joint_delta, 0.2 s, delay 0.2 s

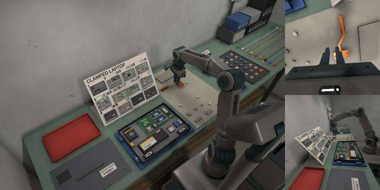R joints 41 24 40 87 -15 75 -83, 557 -112 77, -1 0 -100, 99 -13 -1, 17. Torso joints 296. Base. Camera -131 597 986, 58 -37 -73, -56 -83 -2

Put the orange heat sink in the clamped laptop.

R520552521469459494400500 T499 B500500500
